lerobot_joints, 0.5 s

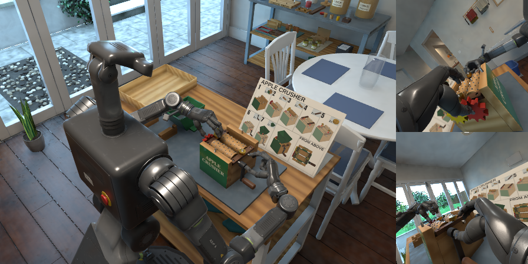R joints 12 21 0 84 118 -66 -33, 455 -151 145, -8 97 -22, 82 19 54, 37, tips 15 20 125, 24 72 125, 7 72 125, -10 40 66, -21 39 59. L joints 27 31 -25 105 95 -58 -51, 438 42 171, 15 -60 -78, -17 76 -62, 67, tips 12 -2 124, 24 -84 126, 6 -84 125, -10 -40 66, -21 -39 60. Torso joints 324. Base. Camera -295 -637 1035, 53 55 -65, 72 -69 0
{"right_j1.pos": 11.8, "right_j2.pos": 21.2, "right_j3.pos": 0.3, "right_j4.pos": 84.2, "right_j5.pos": 118.3, "right_j6.pos": -66.2, "right_j7.pos": -32.9, "right_grip.pos": 38, "right_thumb_x.pos": 14.5, "right_thumb_y.pos": 19.9, "right_thumb_z.pos": 124.7, "right_index_x.pos": 24.0, "right_index_y.pos": 71.6, "right_index_z.pos": 125.3, "right_middle_x.pos": 6.7, "right_middle_y.pos": 71.8, "right_middle_z.pos": 124.9, "right_ring_x.pos": -10.2, "right_ring_y.pos": 40.2, "right_ring_z.pos": 66.2, "right_little_x.pos": -21.5, "right_little_y.pos": 39.5, "right_little_z.pos": 59.5, "left_j1.pos": 27.1, "left_j2.pos": 30.6, "left_j3.pos": -25.4, "left_j4.pos": 104.7, "left_j5.pos": 94.7, "left_j6.pos": -57.6, "left_j7.pos": -51.1, "left_grip.pos": 70, "left_thumb_x.pos": 11.8, "left_thumb_y.pos": -1.7, "left_thumb_z.pos": 124.0, "left_index_x.pos": 23.6, "left_index_y.pos": -84.2, "left_index_z.pos": 125.9, "left_middle_x.pos": 6.2, "left_middle_y.pos": -84.1, "left_middle_z.pos": 125.3, "left_ring_x.pos": -9.9, "left_ring_y.pos": -40.1, "left_ring_z.pos": 66.4, "left_little_x.pos": -20.8, "left_little_y.pos": -38.8, "left_little_z.pos": 59.8, "t1.pos": 324.3, "forward.pos": 0.0, "left.pos": 0.0, "turn_left.pos": 0.0}

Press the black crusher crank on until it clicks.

{"right_j1.pos": 10.7, "right_j2.pos": 19.9, "right_j3.pos": 0.6, "right_j4.pos": 85.0, "right_j5.pos": 118.4, "right_j6.pos": -65.1, "right_j7.pos": -33.5, "right_grip.pos": 26, "right_thumb_x.pos": 20.5, "right_thumb_y.pos": 32.3, "right_thumb_z.pos": 122.8, "right_index_x.pos": 24.0, "right_index_y.pos": 72.1, "right_index_z.pos": 125.3, "right_middle_x.pos": 6.7, "right_middle_y.pos": 71.8, "right_middle_z.pos": 124.8, "right_ring_x.pos": -10.2, "right_ring_y.pos": 40.2, "right_ring_z.pos": 66.2, "right_little_x.pos": -20.9, "right_little_y.pos": 39.6, "right_little_z.pos": 58.9, "left_j1.pos": 24.0, "left_j2.pos": 31.2, "left_j3.pos": -22.2, "left_j4.pos": 103.6, "left_j5.pos": 100.2, "left_j6.pos": -58.4, "left_j7.pos": -56.3, "left_grip.pos": 52, "left_thumb_x.pos": 15.3, "left_thumb_y.pos": -4.3, "left_thumb_z.pos": 124.9, "left_index_x.pos": 23.6, "left_index_y.pos": -70.6, "left_index_z.pos": 125.9, "left_middle_x.pos": 6.2, "left_middle_y.pos": -70.5, "left_middle_z.pos": 124.9, "left_ring_x.pos": -9.8, "left_ring_y.pos": -40.4, "left_ring_z.pos": 66.1, "left_little_x.pos": -21.2, "left_little_y.pos": -38.8, "left_little_z.pos": 59.8, "t1.pos": 324.2, "forward.pos": 0.0, "left.pos": -0.1, "turn_left.pos": 0.0}
